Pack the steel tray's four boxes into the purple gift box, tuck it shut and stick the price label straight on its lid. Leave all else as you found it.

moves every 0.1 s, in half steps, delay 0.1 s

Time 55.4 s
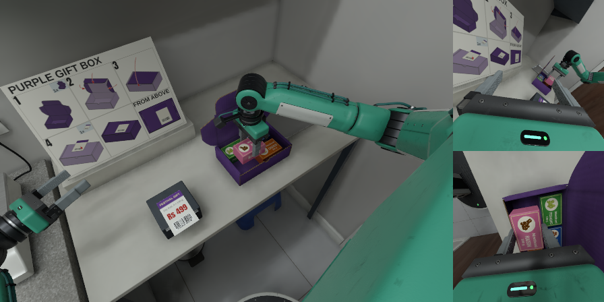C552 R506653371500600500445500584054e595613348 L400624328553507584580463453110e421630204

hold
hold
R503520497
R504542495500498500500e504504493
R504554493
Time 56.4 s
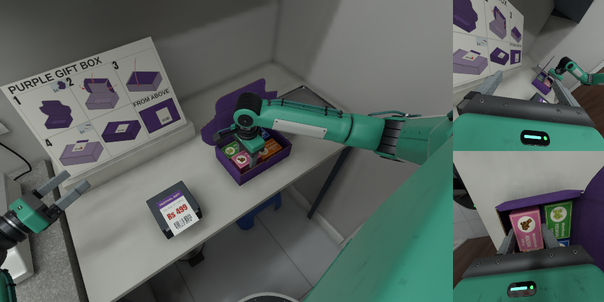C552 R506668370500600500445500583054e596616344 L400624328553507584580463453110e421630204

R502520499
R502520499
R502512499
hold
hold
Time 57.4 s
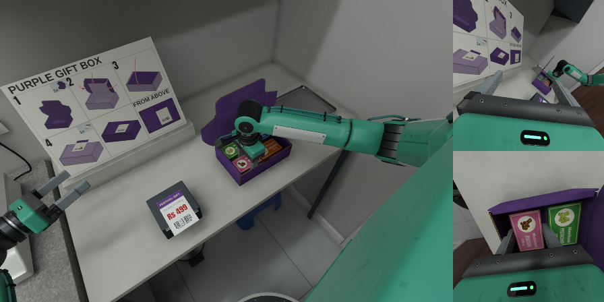C552 R506673370500600500445500583058e596617343 L400624328553507584580463452110e421630204

R501470498
R501452498
R501442498
R499442498
R499452498
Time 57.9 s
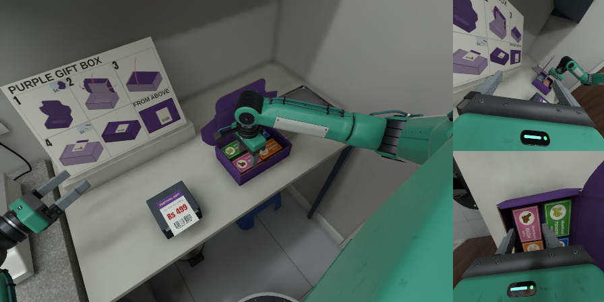C552 R506662370500600500445500583058e596615346 L400624328553507584580463452110e421630204

R501468498
R502484499
hold
hold
B499499499
B495491495
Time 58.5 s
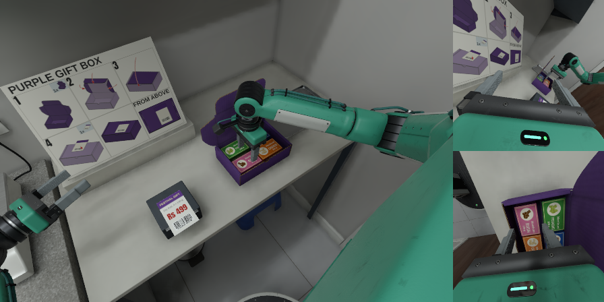C552 R506658370500600500445500583058e596614346 L400624328553507584580463452110e421630204

B488478487
B481465479
B477459475
B478460475
B483469481
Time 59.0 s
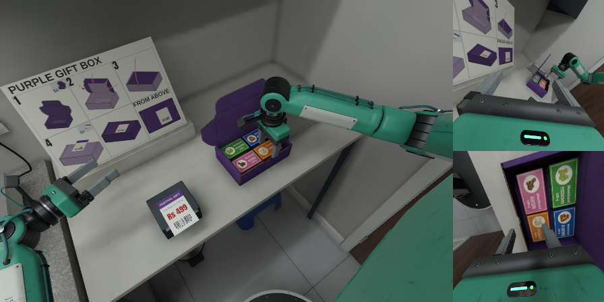C552 R532658376500600500450500587058e623614346 L424623340559507581577463448110e438630216

B491484490
hold
hold
hold
hold
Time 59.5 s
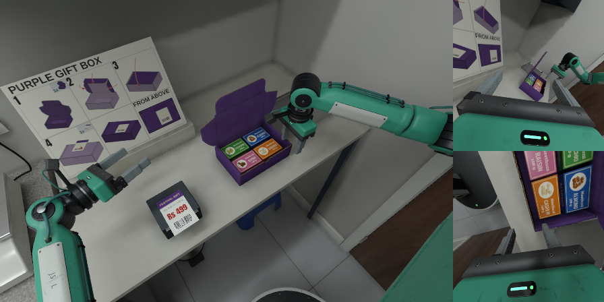C552 R541657377500600500452500588058e629614345 L431624344561507579575463446110e442630219

hold
hold
hold
hold
hold
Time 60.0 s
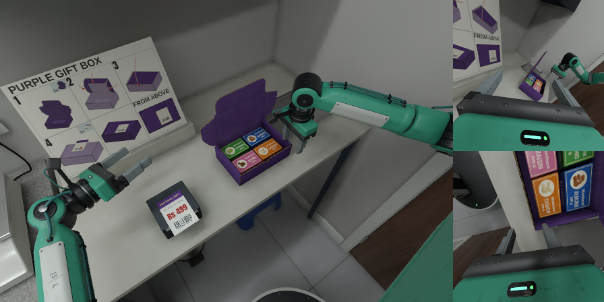C552 R543658377500600500452500588058e630614345 L433624344561507579575463446110e442630219

hold
R503492519500510510495 L515492507492494490496
R505486540500518520488 L527486519483490481492
R504484554499524526500 L536484525480486476500
R504484556499524526494 L536482527478486475496
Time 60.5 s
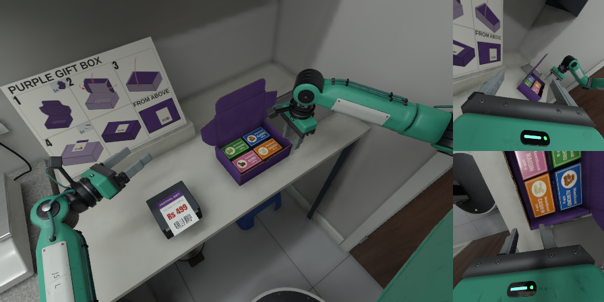C552 R543656382491600500460496592046e633614344 L436622347558508581574452452102e443631218

R502484555499524526500 L536484527479486473500
R502482555501526527494 L532482526479486473496
R501480557501526527500 L534484525479484473500
R501480557501526527494 L534484525478484475496
R503480558501526529500 L536486525477486473500
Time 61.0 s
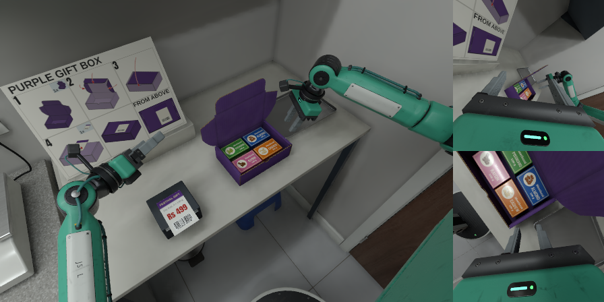C552 R543652398468595504483490598028e636614341 L445618355549512587565428474090e444631220

R504480556501526529494 L536486525477486473496
R503480558501524527500 L536486525479486473500e508500524
R503480558501524527494 L534488525479486473496
R503480558501526527500 L534490525477486473500
R501480557501526527494 L534490525476484475497
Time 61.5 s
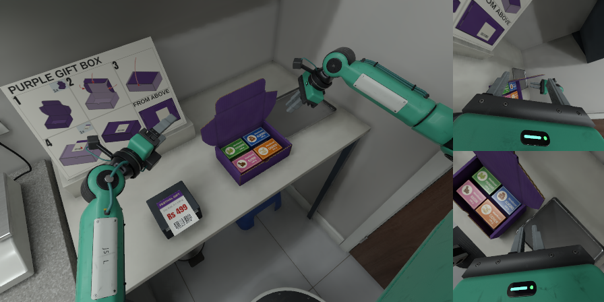C552 R544647413447584513508489599016e635617338 L454616362541519589547412497082e445630225

R496478554501526527500 L536492523477484473500
R490478551501526527500 L536494523479486473500
R476482542499524526500e468518496 L536496525479486473500
R463484534499524526500 L536498525479486473495
R454486526501524525500 L536498525477484473500
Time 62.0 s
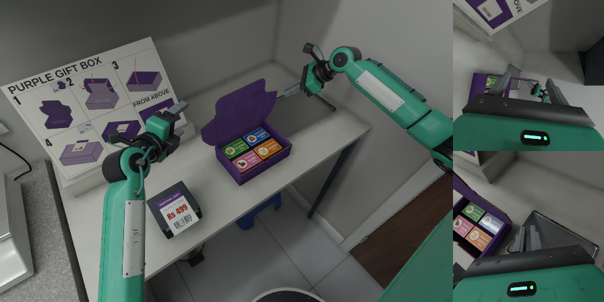C552 R541643427433570526532495595010e628622336 L464615370535528589524405520074e453632234

R457486520502520521500 L536500523476484475500
R473490511502512513500 L536500523478486475500
L538502524479486473496
L540502524479486473500
L540502524477486473500
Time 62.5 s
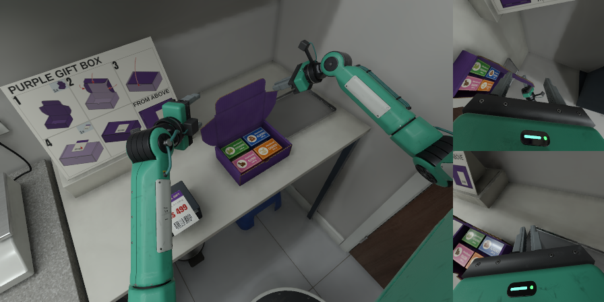C552 R534641431429561535544500590010e623625335 L473615377532538587497409541070e465632245

L536504523476486475500
R499496496 L536504523478486475496
L538506524478486475500
L538504524479484473500e527484540
L537502521480486476500e506482534
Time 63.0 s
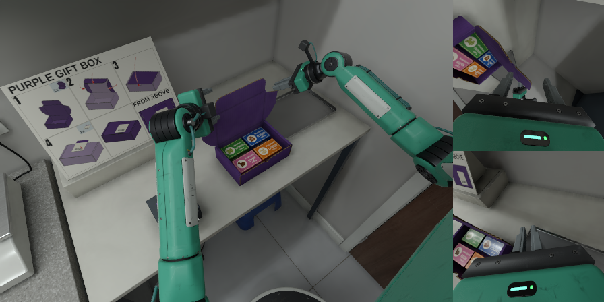C552 R534641431429561535544499590010e623625335 L483617384531548582471423556066e476630256

L530502516483488481500e490482529
L517502507488494488500e492486519
L506498501497498495497e496492509
L501498496500500500497
L499498496500500500497
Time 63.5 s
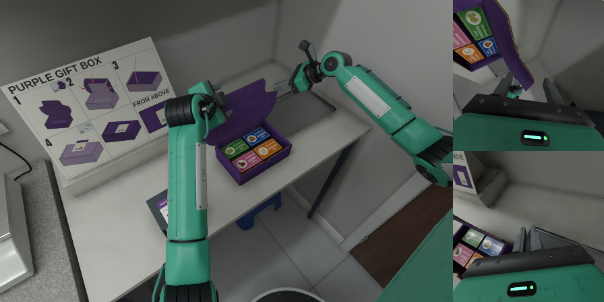C552 R534641431429561535544499590010e623626335 L489618388532552579458433561063e475628259

hold
hold
hold
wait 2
R499496496 L499496494
hold
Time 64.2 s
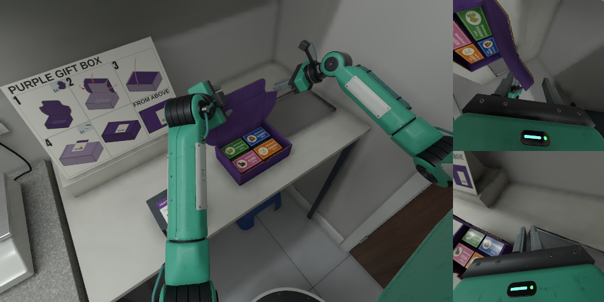C552 R534641431429561535544499590010e623626335 L489618387532553579458433562063e474628259

L499496494
hold
R501496496
L502500498
L510514512e482492507
L518528524502500500497e479488512
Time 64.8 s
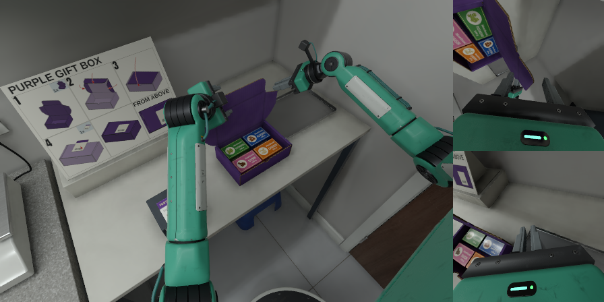C552 R534641431429561535544499590010e623626334 L489618387532553579458433562063e473627259

L519530518509502506500
L522522504518502512485
L521516488527500517500
L519510477531500520483
L517512475532500523500
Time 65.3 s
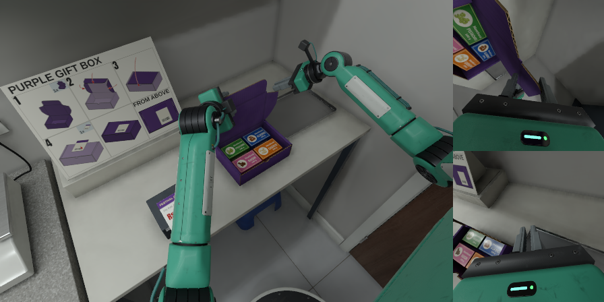C552 R534640431429561535543499590010e623626335 L494623390528543586465421551036e475631253

L512518480530500522485
L509522483530500522500
L509516485532500522492
L507514487532500522491
L506504491535500521500e503510476
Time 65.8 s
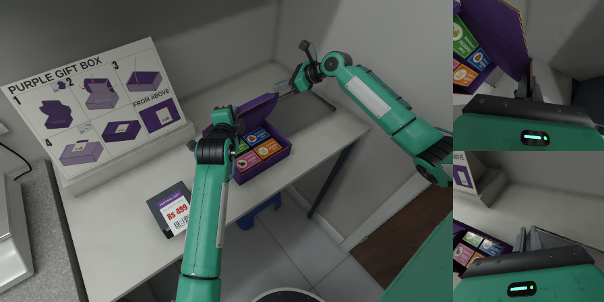C552 R534641431429561535544499590010e623626335 L497627385521523595483405527004e476637242

L503502494535500521497e501506482
L501504496533500521500
L500502498535500521500
L501502496534500523500
L501502494534500523504
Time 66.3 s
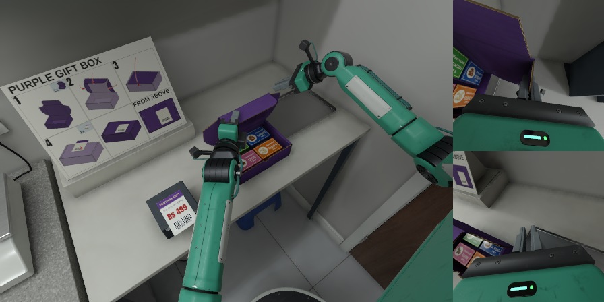C552 R534641431429561535544499590010e623626335 L498629385519498598501400498002e472637239

L501504494533500521500e450480517
L501502494522500514500
L496500497509500506500
hold
hold
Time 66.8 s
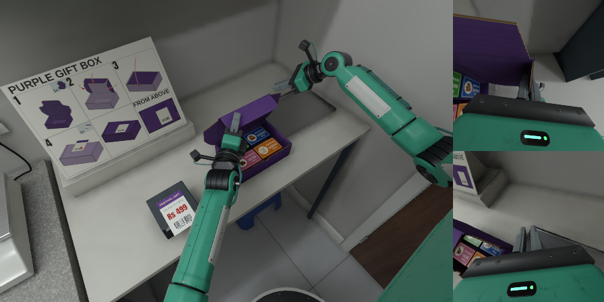C552 R534641431429561535544499590010e623626335 L498630384520483596514403480004e466635241

hold
L499498496506500503500
L499500496511500506500
L499500494513500509500e475484515
L499500494513502507500
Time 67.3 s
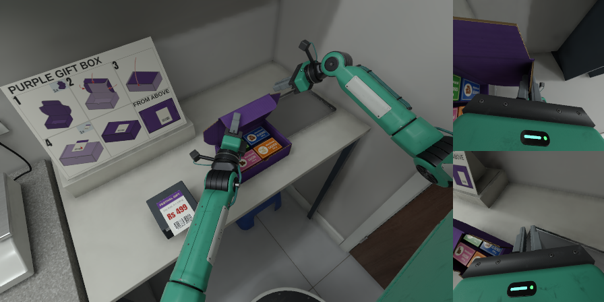C552 R534640431429561535544499590010e623626335 L498630384521479595517405475003e464634242

L499500496
L499500496504500503500
hold
L501498496500500500497
hold
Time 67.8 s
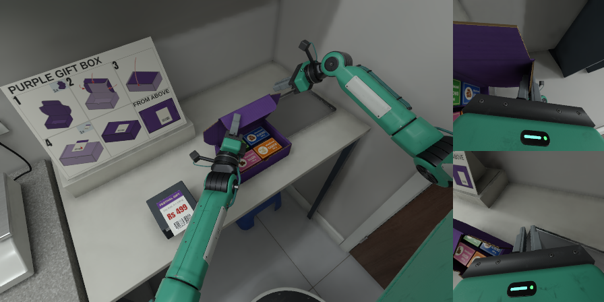C552 R534641431429561535544499590010e623626335 L498630384521476595519406472003e462632243

hold
L498488498489500492522
L498478498479500484540
L498470487473502481537
L495470475469502480525
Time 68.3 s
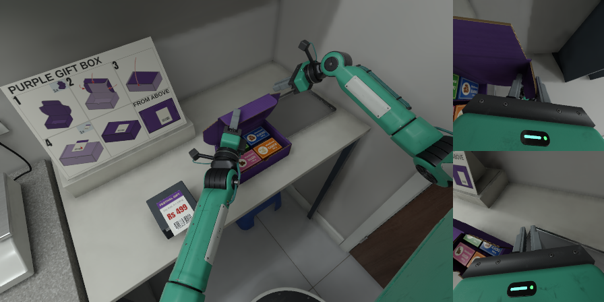C552 R534641431429561535544499590010e623626335 L498627384520487597510402485043e467636239

L484472454469500480500
L476478443468500484497e588530456
L465492449473502501500
L460502466478504518495
L459512482486506530500
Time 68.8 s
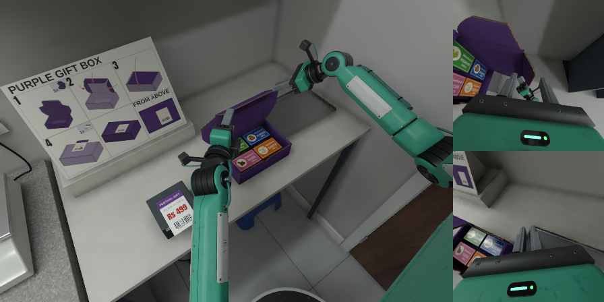C552 R534640431429561535544499590010e623626335 L491624373521511597506401510045e481642229

L463514491491508535495
L466514496493510537500
L469516494491510537495
L467516494491510537500e429478507
L467516494493510537495e431476507
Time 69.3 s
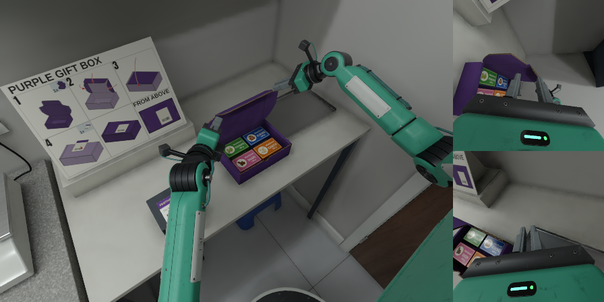C552 R534641431429561535544499590010e623626335 L482628372523526594538409516035e465638230

L464516495493510535500e437474508
L465516493493510535495e444474508
L465516493493508535500e448474508
L465516493493508537495
L465514493491510537500
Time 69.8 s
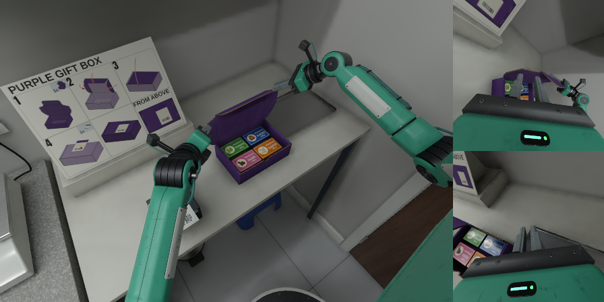C552 R534641431429561535544499590010e623626335 L473633371519539590567428517020e451632231

L464514495491510537495
L464514495493510535500
L466514496493508535496
L466512498493508535500
L473512503491510535500
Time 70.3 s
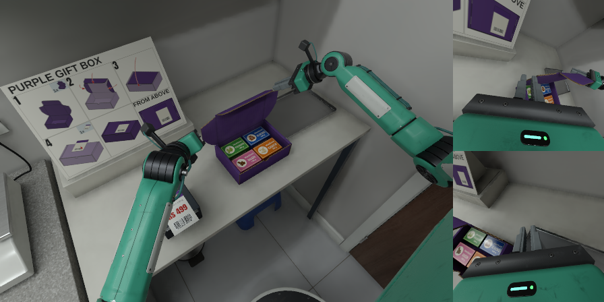C552 R534641431429561535544499590010e623626335 L464637371512550585588454515011e441625233

L477510512493510537500
L484508519493508537500
L489508524493508537500
L493504527493508535500
L493504527492508533500
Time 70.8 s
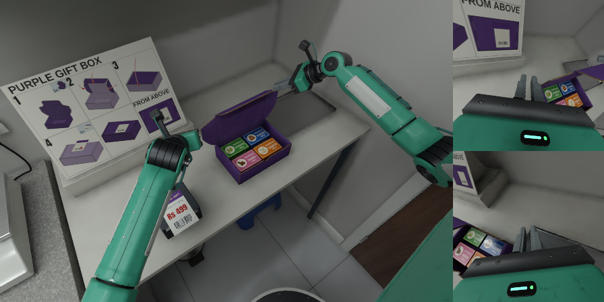C552 R534641431429561535544499590010e623626335 L460640377501558581599487509011e438620242

L494502523493508527500
L497498514497504518500
hold
hold
hold
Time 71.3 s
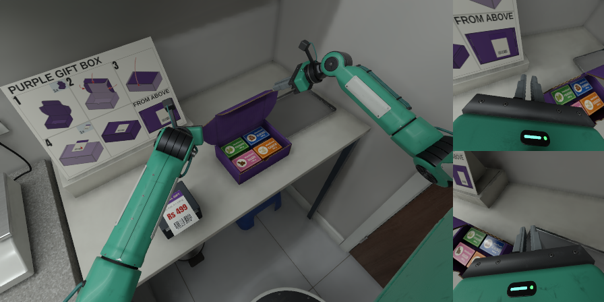C552 R534641431429561535544499590010e623626334 L459640380495561579600501506011e438617247

R494496491502486500500 L508500502500516500500e480480506
R487494485502472500500 L517500507500530500500e467464512
R483494484502464500500 L519500510500536500500
R481492482502462500500 L523500508500538500500
R486492477502462500500 L521500506500538500500
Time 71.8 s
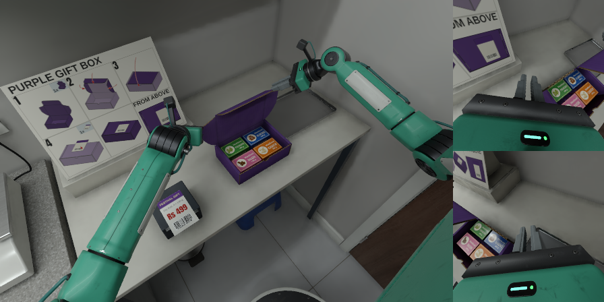C552 R531640428423561518522498598010e622622339 L463641383513561578598501483011e432610249

R491492474502468502500 L524498501502534500500
R501496465504482503500 L527496485504520501500
R512496458506496503500 L532496472506504503500
R522498451504510503500 L535498458504492503500
R524498448502518502500 L537498454502484500500
